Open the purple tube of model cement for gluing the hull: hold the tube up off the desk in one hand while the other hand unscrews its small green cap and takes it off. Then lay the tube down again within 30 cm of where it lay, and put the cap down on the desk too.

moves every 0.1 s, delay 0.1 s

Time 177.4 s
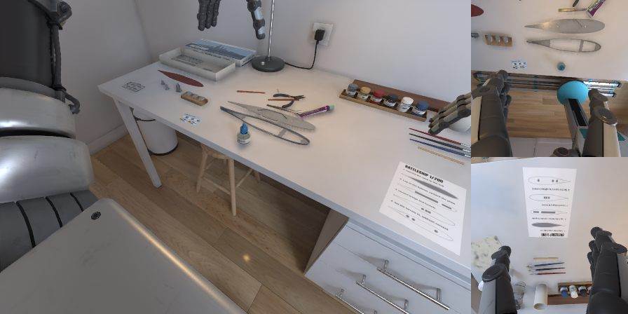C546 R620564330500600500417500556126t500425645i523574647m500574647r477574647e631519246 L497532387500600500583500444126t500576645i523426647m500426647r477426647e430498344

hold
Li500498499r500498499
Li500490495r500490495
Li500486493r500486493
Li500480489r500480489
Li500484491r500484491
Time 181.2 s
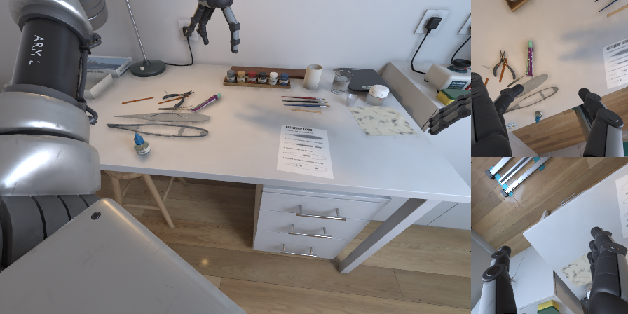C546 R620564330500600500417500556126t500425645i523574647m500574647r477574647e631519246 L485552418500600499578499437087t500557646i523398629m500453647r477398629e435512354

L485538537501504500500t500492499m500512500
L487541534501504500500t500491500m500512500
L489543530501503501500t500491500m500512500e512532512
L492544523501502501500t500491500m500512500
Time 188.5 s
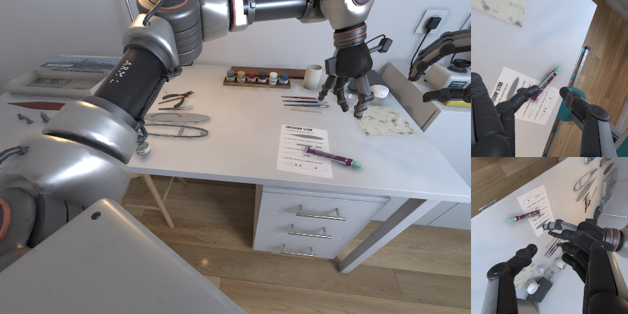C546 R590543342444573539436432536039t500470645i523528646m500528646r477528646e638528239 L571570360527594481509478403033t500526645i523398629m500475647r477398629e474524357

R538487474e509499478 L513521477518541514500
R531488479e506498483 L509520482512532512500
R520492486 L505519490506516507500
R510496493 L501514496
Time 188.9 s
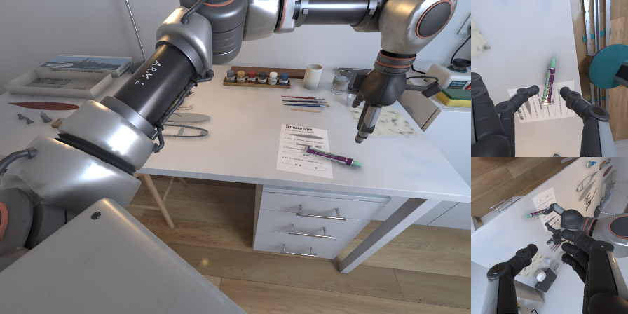C546 R607537331444573539436432536039t500470645i523528646m500528646r477528646e642527229 L576579351502600499454500411034t500526645i523398629m500475647r477398629e492521348

R504499498 L500507499
hold
hold
hold
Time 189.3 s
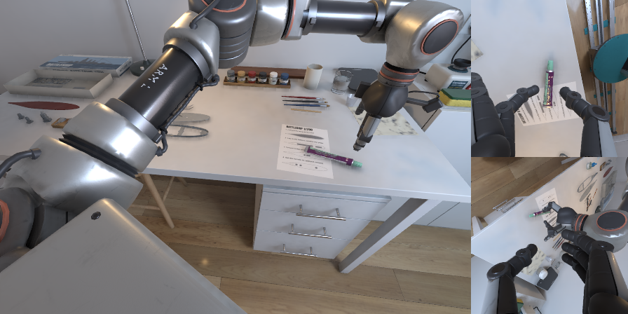C546 R610536329444573538436432536039t500470645i523528646m500528646r477528646e643527228 L577583349500600500451500413034t500526645i523398629m500475647r477398629e494522348

L499508501
L499517501500499500500
L500527501
L500533500499499499500e501513505
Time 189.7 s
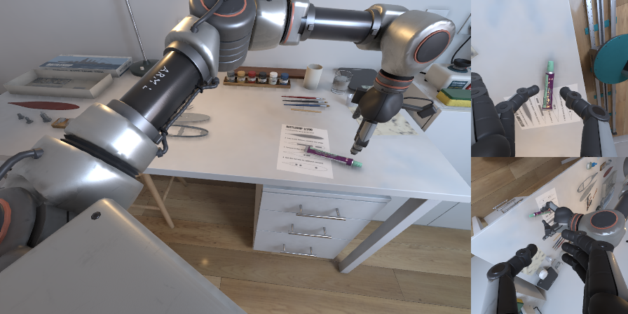C546 R610536329444573538436432536039t500470645i523528646m500528646r477528646e643527228 L577588350500600500452500412034t500526645i523398629m500475647r477398629e494524348

L500529500
L500522500500499500500
L500514500
L500508500
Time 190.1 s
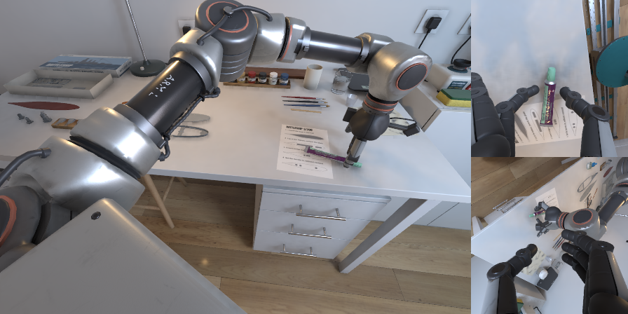C546 R610536329444573538436432536039t500470645i523528646m500528646r477528646e643528228 L577600350500600500453500412034t500526645i523398629m500475647r477398629e494529350

L500503500
hold
hold
L500501500500501500500t500494500m500506500
L500502500
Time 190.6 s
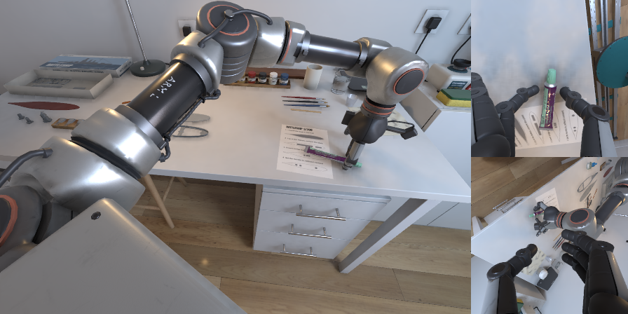C546 R610536329444573538436432536039t500470645i523528646m500528646r477528646e643528228 L577601350500600500453500412034t500526645i523398629m500475647r477398629e494531350

L500502500
Lt500494500m500506500
Lt500494500m500506500
Lt500494500m500506500
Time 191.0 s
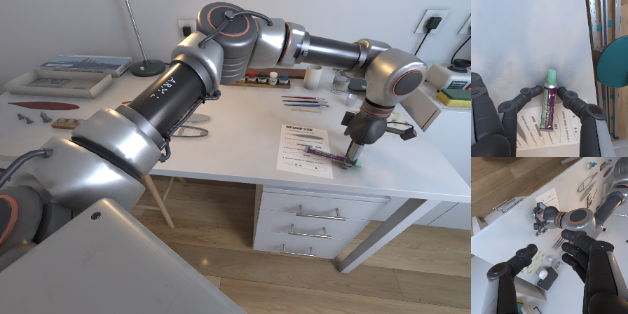C546 R610536329444573538436432536039t500470645i523528646m500528646r477528646e643528228 L577602350500600500452500412022t500521645i523398629m500481647r477398629e494531350

Lt500498499m500504498
Lt500495497i500502501m500510495r500502501
Lt500491496i500505504m500516493r500505504
Lt500489495i500506505m500517493r500506505
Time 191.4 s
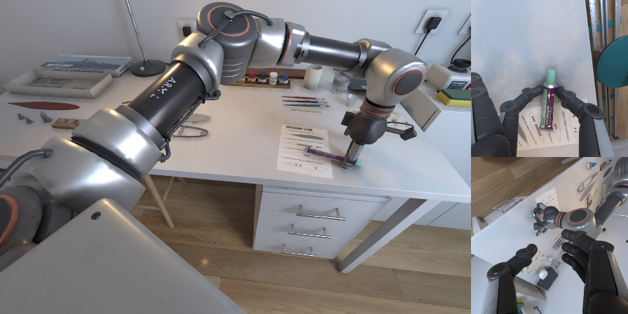C546 R610536329444573538436432536039t500470645i523528646m500528646r477528646e643528228 L577602350500600500452500412017t500519645i523399631m500484646r477399631e494531350

L500499500t500489496i500506505m500516494r500506505
L500494500i500506505r500506505
L500487500i500506505r500506505
L500477501499497498500i500507505r500507505
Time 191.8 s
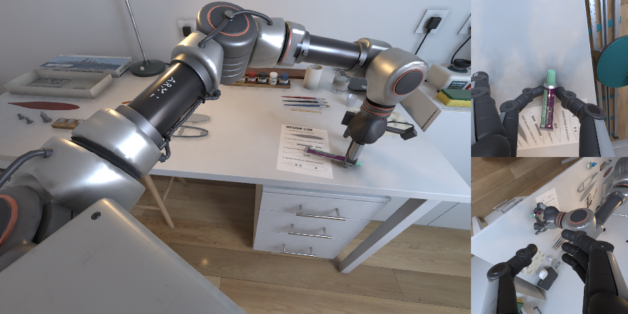C546 R610536329444573538436432536039t500470645i523528646m500528646r477528646e643528228 L577601349500600500452500412016t500518645i523405635m500484646r477405635e494531350

R499500501 L499468502497491496500
R492501505 L496463504492479493500
R484503511 L495462507487469489500i500503502r500503502
R472506520 L492464513484464488500e462494514
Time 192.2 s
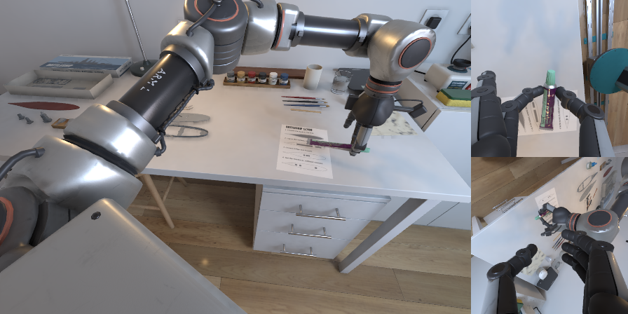C546 R608536330444573538436432536039t500470645i523528646m500528646r477528646e642528229 L576588350507600495467497406016t500518645i523411640m500484646r477411640e489526352

R462509527 L491466517481463489500e461496513
R458511529 L489470521478464490500e462504514
R458512529 L487473525476465492500
R458514530e484498529 L485478529474467494500
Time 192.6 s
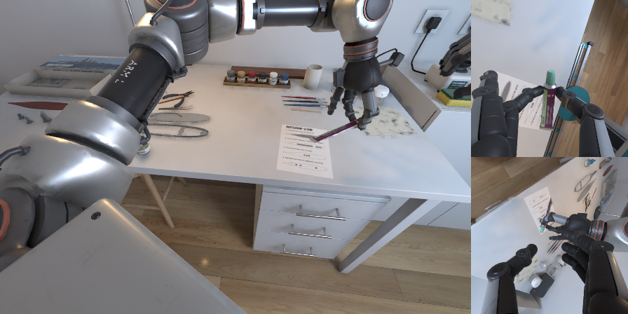C546 R593540340444574538436432536039t500470645i523528646m500528646r477528646e638527238 L573573357531592478518472406016t500518645i523413641m500484646r477413641e472525357

R459515529e483499528 L484484531473469495500
R462516527e484503525 L484489531473472496500
R467517523e485504523 L485493529475476498500
R478515516 L489496522484485499500
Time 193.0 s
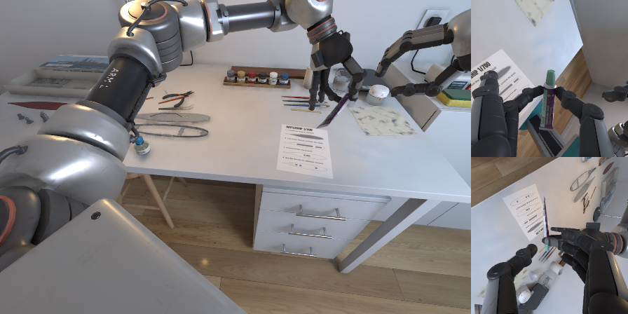C546 R573547353444574538436433536039t500470645i523528646m500528646r477528646e629528253 L566564371554575463555435448016t500518645i523413641m500484646r477413641e456534362

R488510509 L493498514493494499500
R495505503 L497499506
hold
hold
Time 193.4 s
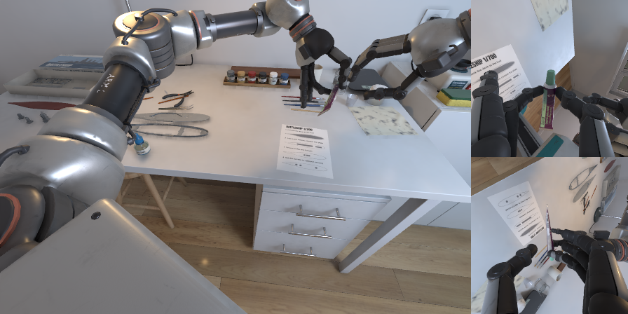C546 R568551357444574538436432536039t500470645i523528646m500528646r477528646e627529255 L563563376559570460558429461016t500518645i523413641m500484646r477413641e454535363

L500500500
R500500500t500503500i500498500m500498500r500498500
R496504503499500499500t500505500i500495500m500495500r500495500
R492509506498500497500t500505500
R487515509497499495500t500505500i500495500m500495500r500495500
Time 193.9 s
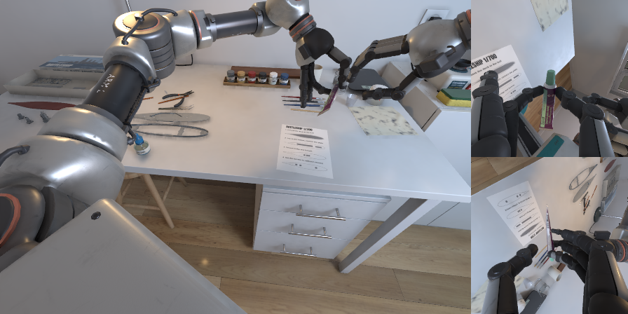C546 R567552358445574538435433537034t500473645i523525646m500525646r477525646e625529257 L563563376559571460558429460016t500518645i523413641m500484646r477413641e454535363

R484518511497499495500t500505500i500495500m500495500r500495500
R484520511498499497500t500505500i500495500m500495500r500495500
R487519510500500498500t500505500i500495500m500495500r500495500e491503511
R491514507t500505500i500495500m500495500r500495500
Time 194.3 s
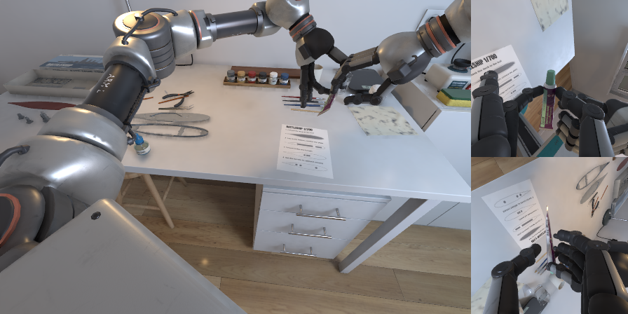C546 R561559362449579534431439538025t500478645i523521646m500521646r477521646e621530263 L563563376559570460558429460016t500518645i523413641m500484646r477413641e455535363

R494508503t500505500i500495500m500495500r500495500
R497504501t500505500i500495500m500495500r500495500
Rt500505500i500495500m500495500r500495500
Rt500505500i500495500m500495500r500495500
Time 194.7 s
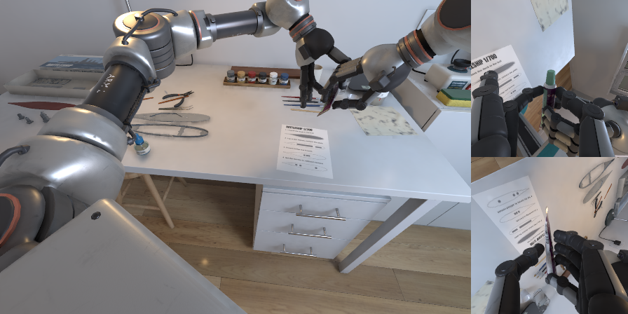C546 R558564364449579535430439538013t500484645i523514646m500514646r477515647e619531264 L563563376559571460558429460016t500518645i523413641m500484646r477413641e455535363

Rt500503500i500495500m500495500r500501500
Rt500500499i500495500m500499500r500501500
Ri500495500m500501500
Rt500507498i500498499m500496499r500495499
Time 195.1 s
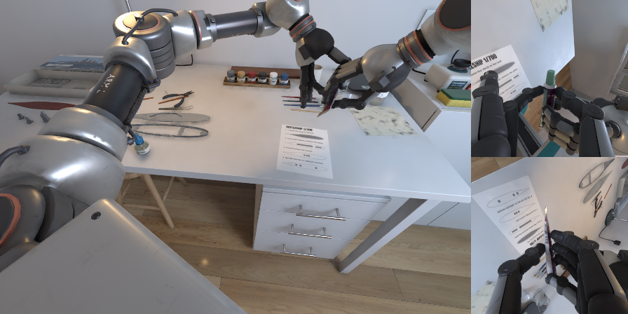C546 R558564364450579535430439538009t500485646i523510647m500512647r477515647e619531264 L563563376559571460558429460016t500518645i523413641m500484646r477413641e454535363

Rt500518493i500494497m500491497r500490497
Rt500526487i500490494m500486494r500486494
Rt500527486i500488494m500486494r500486494
Ri500487494m500485493r500486494 Lt500490497
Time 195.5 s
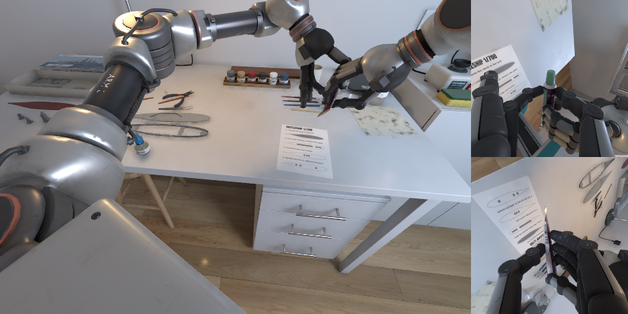C546 R558564364449579535431439538006t500487645i523509646m500511647r477513647e619531264 L563563376559570460558429460016t500518645i523413641m500484646r477413641e454535363

Lt500500501i500497498m500506499r500497498
Rr500486494 Lt500521506i500493495m500486504r500493495
Lt500543505i500489492m500460505r500489492
Lt500550500m500452502
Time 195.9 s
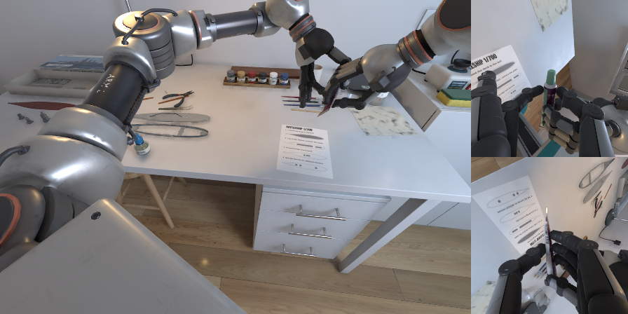C546 R558564364449579535431439538006t500487645i523509646m500511647r477513647e620531264 L563563376559570460558429460028t500525648i523410639m500479649r477410639e454535363

Lt500543495i500491493m500459497r500491493
Lt500525495i500493494m500473494r500493494
Lt500513496
Lt500506498
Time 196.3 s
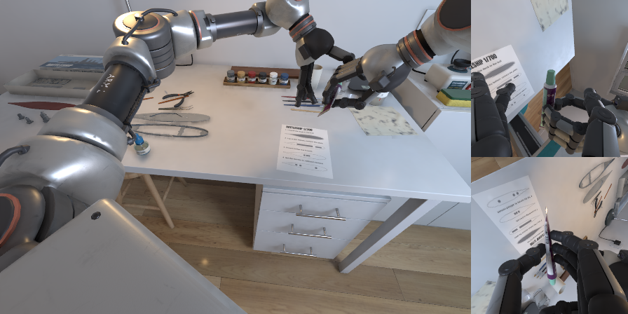C546 R558564364449579535431439538006t500487645i523509646m500511647r477513647e619531264 L563563376559570460558429460122t500571647i523399631m500431648r477399631e454535363

L500499501t500501498m500501499
L496496503t500495499m500508500
L492490505t500490499m500511500
L485483509t500489499m500511499
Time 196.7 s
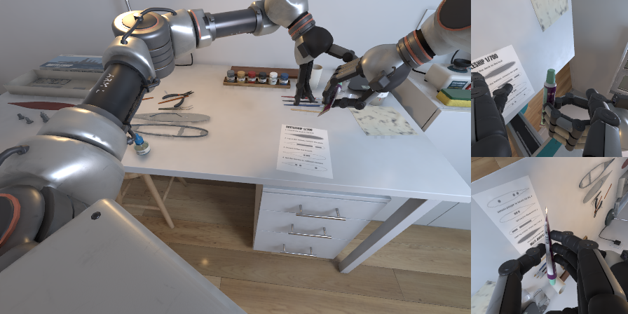C546 R558564364449579535431439538006t500487645i523509646m500511647r477513647e619531264 L561561377559570460558429460116t500568645i523399631m500435647r477399631e454535362

L479478511t500490499m500510499
L476476511t500493500m500511500
R500500500500499500500 L474476510501501499500t500494500m500512500
R500500500503495498500 L472479506505508494500t500494500m500513499
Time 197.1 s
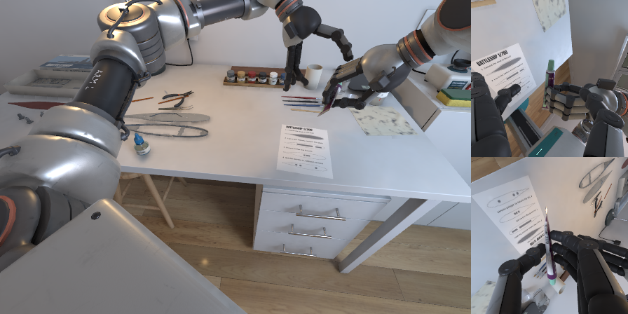C546 R558564364449579535430439538006t500487645i523509646m500511647r477513647e619531264 L552552382559570460558429460096t500559645i523399631m500446647r477399631e450532362

R500500500506490495500 L471483501510515488500t500493500m500512495
R500500500511482492500 L473491495514520483500t500492499m500512489
R499500500515476489500 L477497490516522480500t500492500m500513486e471512500
R500500500517473488500 L485501490512517484500t500491498m500511488
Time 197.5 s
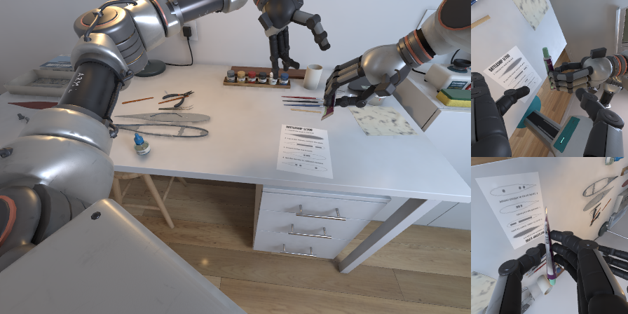C546 R558564364449579534420442514006t500487645i523509646m500511647r477513647e620533265 L540546381563565458531429437072t500552645i523399631m500462640r477399631e439533362

R500500500518472488500e501505500 L491502493507510490500t500491495m500504494
R500500500518472488500 L497502497504505496500t500490492m500503498
R500500500518472487500t500524487 Lt500490489
R500500500518472487500 L500500499t500488488m500502500
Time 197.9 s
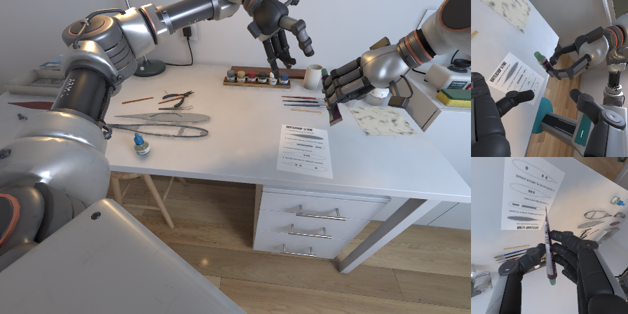C546 R558564363449579534416464459006t500487645i523509646m500511647r477513647e620536266 L537546378565562456513434426051t500539638i523399631m500470631r477399631e432537361

R500500500518473488500 Lt500492495m500503499
R500500500516475489500e500504501 Lt500500503i500501500m500507498r500501500
R500500500515477489500 Lt500503502i500498498m500501500r500498498
R500500500511483492500 Lt500500497
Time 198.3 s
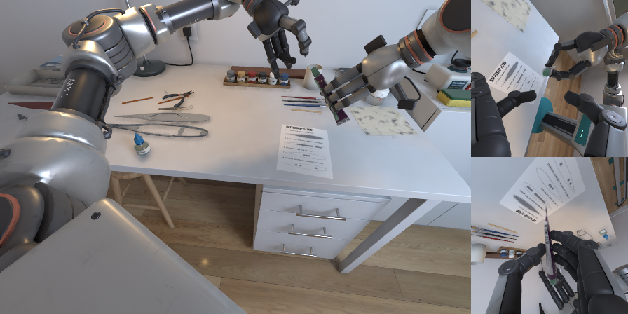C546 R558564363449579535433489427006t500487645i523509646m500511647r477513647e620539266 L537546378565562456513434426041t500533634i523401632m500474630r477401632e432537361

R500500500507490495500 Lt500497495m500497501
R500500501503495498500 Lt500496496
Lt500501500m500500499
R500500500 Lt500499499i500499499m500505498r500499499
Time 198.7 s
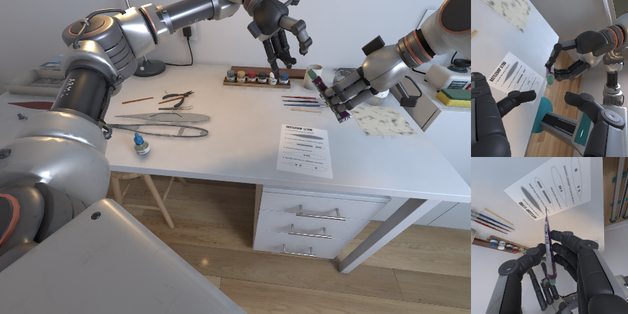C546 R558564364449579534444500417006t500487645i523509646m500511647r477513647e620540267 L537546378565562456513434426041t500531630i523400631m500473631r477400631e432537361

Lt500498499i500497497m500499500r500497497
L501500500501501499500t500500499i500498498m500502501r500498498
L502502499505505496500t500495499m500504501
L504505497511510492500t500494500
L508508495517516488500i500497497r500497497
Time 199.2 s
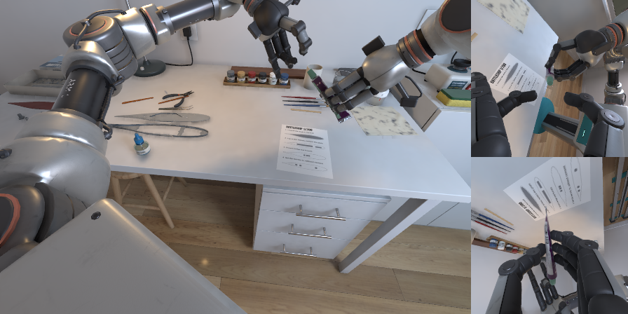C546 R558564364449579534443500418006t500487645i523509646m500511647r477513647e620540267 L537547378565562456509436424038t500531629i523400632m500475631r477400632e432537361

L510509494522521485500t500495500
L511510494525524483500
L510510493525524483500t500499500e506507502
L510509493524523483500t500500499i500497497m500504499r500497498
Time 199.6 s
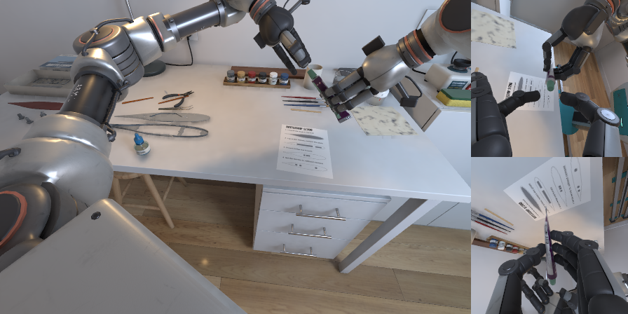C546 R558564364449579534443499418006t500487645i523509646m500511647r477513647e620540267 L542551375565562456468470410028t500524629i523401632m500479630r477401632e435542362

L509508494523521484500t500499500m500501500r500496497
L507507495517516488500t500499499m500502499r500497497
L504505497511510493500t500498500i500497498m500498500
L502502499505505497500r500498498
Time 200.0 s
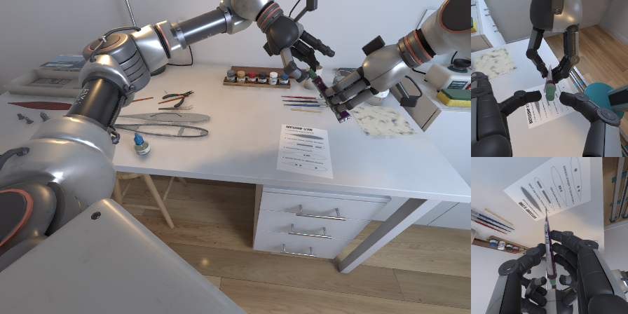C546 R558564364449579534443499418006t500487645i523509646m500511647r477513647e620540267 L546555373565562456441505419026t500524629i523402633m500481630r477399631e437546363

L501500500501501499500i500496496
L500500500
hold
Lt500497500m500502501r500498498
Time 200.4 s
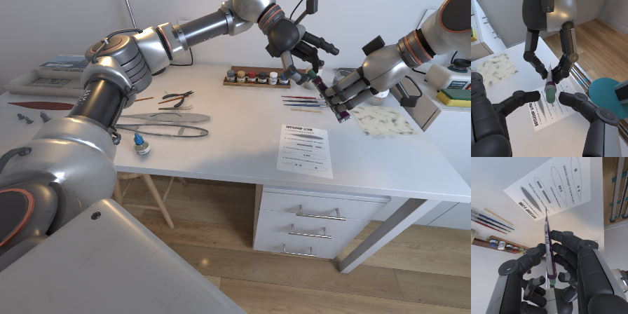C546 R558564364449579534443499418006t500487645i523509646m500511647r477513647e620540267 L546555373565562456439508421026t500523629i523399630m500479630r477399631e437546363

L501499499t500495500m500504501
L503499498m500505500
L502500498501500500500t500496500m500505500
Lt500497500m500505500
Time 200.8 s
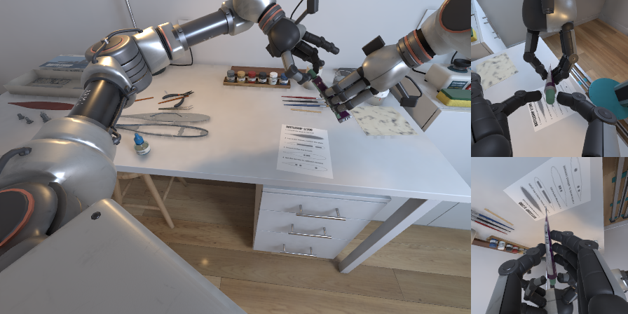C546 R558564364449579534443499418006t500487645i523509646m500511647r477513647e620540267 L547555372565562457439508421019t500519629i523397629m500482631r477400631e437546363

Lt500497500m500505500
Lt500497500m500505500
Lt500497500m500505500
Lt500501500m500501500
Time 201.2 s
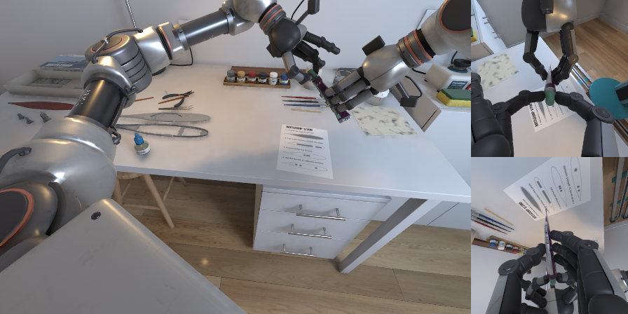C546 R558564364449579534443499418006t500487645i523509646m500511647r477513647e620540267 L546555372565562457439509421012t500516629i523397629m500487631r477400631e437546363

Lt500496497i500503502m500509495r500499499
Lt500490493i500505504m500517488r500502502
Lt500485490i500506505m500523483r500505504
Lt500486491i500506505m500521484r500507505
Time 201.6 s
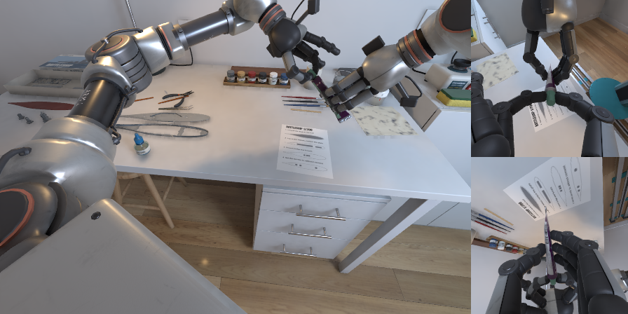C546 R558564364449579534443499418006t500487645i523509646m500511647r477513647e620540267 L547555372565562457440509421009t500515628i523401632m500489630r477402633e437546363

L500500500499499501500t500485491i500506505m500523484r500507505
L500500500495495504500i500507505r500507505
L500500500489490507500i500507504r500507504
L499500500482483512500i500507504r500507504
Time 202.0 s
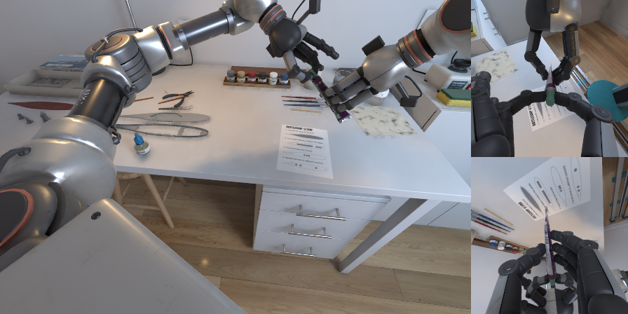C546 R558564364449579534443499418006t500487645i523509646m500511646r477513646e620540267 L547555372566562457446499416008t500514628i523409638m500489630r477410639e437545363

L499500500476477516500i500507504r500505503e497492499
L499500500470471520500i500506503r500506503
L499500500465467524500i500505503r500506503
L499500500462465525500i500505503r500504502e497488498
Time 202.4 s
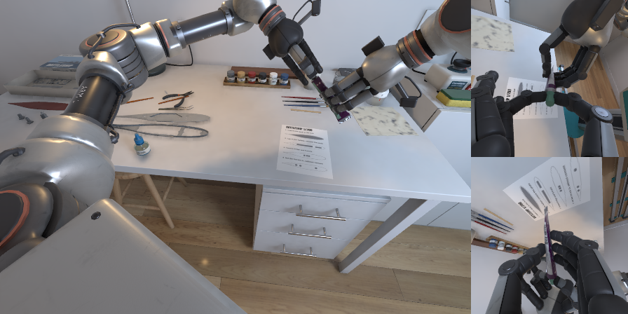C546 R558564364449579534443499418006t500487645i523509646m500511646r477513646e620540267 L546555372566562457483457411007t500514628i523416641m500489630r477417643e436543363

L499500500462464525500r500504502
L498500499462464525500i500505503m500523483r500503501
L498500499462464526500e496487497
L499499499462464526500
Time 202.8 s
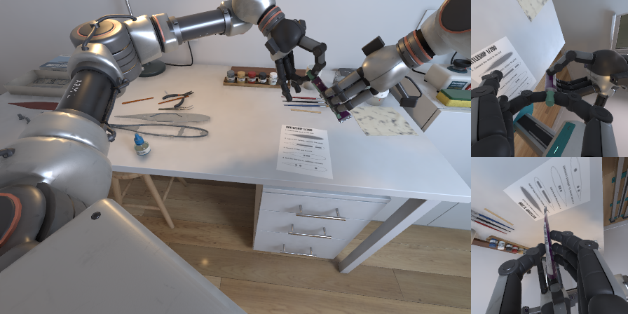C546 R558564364449579534443499418006t500487645i523509646m500511646r477513646e620540267 L546556372566562457546422457007t500514628i523420644m500489630r477422645e434538362

L500499499463464525500
L500499499463464525500
L499499499462464525500e498485496
L500499499462464525500
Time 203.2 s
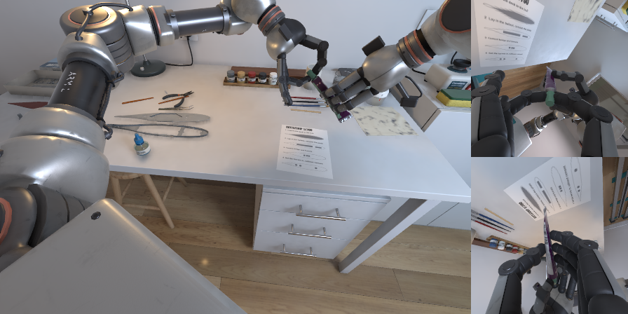C546 R558564364449579534443500418006t500487645i523509646m500511646r477513646e620540267 L546555371565562457576444534007t500514628i523422645m500489630r477422645e433533361

L500498500463464525500
L500499500463464525500
L500499500463464525500e500483495
L501499500463464526500
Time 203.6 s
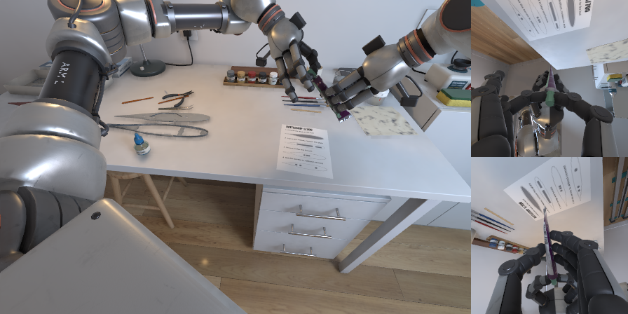C546 R558564364449579534443500417006t500487645i523509646m500511646r477513646e620540267 L546555371566562457551506586007t500514628i523422645m500489630r477422645e433526359

L501499500463464526500e502493498
L500499501463464525500e500501500
L500500501463463525500e499501500
L500500501463463526500e500499500
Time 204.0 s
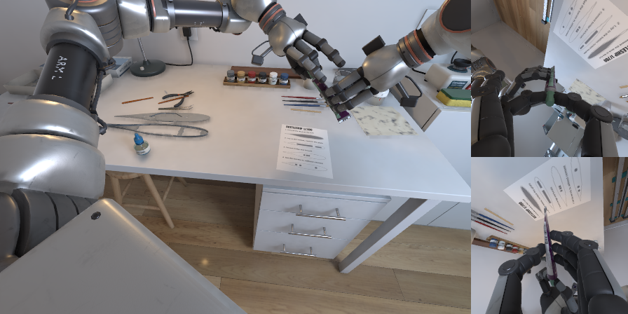C546 R558564364449579534443500418006t500487645i523509646m500511646r477513646e620540267 L546554371565562457489564576007t500514628i523422645m500489630r477422645e434522358

L500499501463464526500e501499500
L500500501462464525500e501501501
Rt500524488m500484493r500485494 L500501501463465524500e499501500
L500500501470471521500e500500500
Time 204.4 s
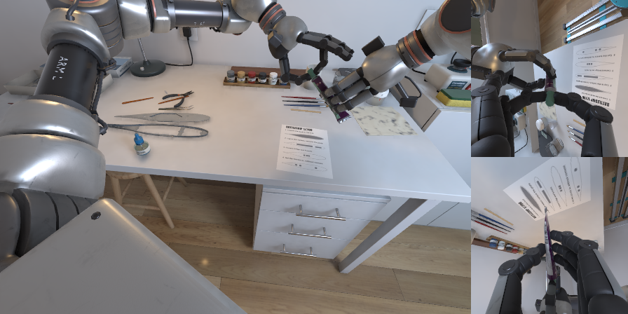C546 R558564364449579534443499418006t500487645i523509646m500511646r477513646e620540267 L546554372566562457432574502007t500514628i523422645m500489630r477422645e434523358

L500500500477478516500
L500500500487488509500
L499500500496496504500
hold
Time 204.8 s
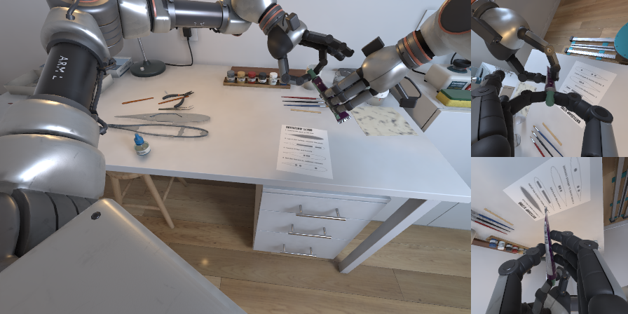C546 R558564364449579534443499418006t500487645i523509646m500511646r477512646e620540267 L546555372566562457425560472007t500514628i523422645m500489630r477422645e434522358

hold
Lt500490494m500521486
Lt500495502i500496498m500517494r500496498
Lt500514516i500488493m500492514r500489494
L500500500t500542520i500486492m500457520r500483491
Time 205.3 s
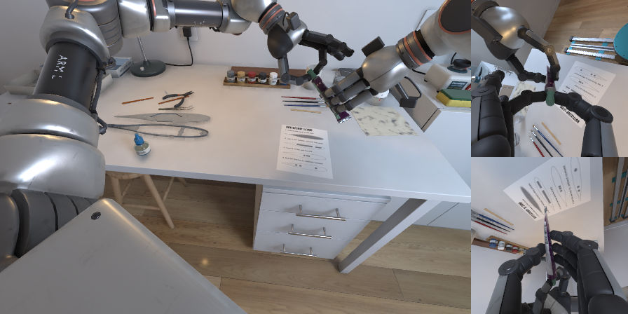C546 R558564364449579534443499418006t500487645i523509646m500511646r477513646e620540267 L546554372565562457425559471007t500515630i523421645m500490632r477421644e434522357

Lt500554514i500486492m500443515r500481488
Lt500548504i500487491m500449504r500485489
Lt500531497i500489491r500493494
Li500492493m500485496
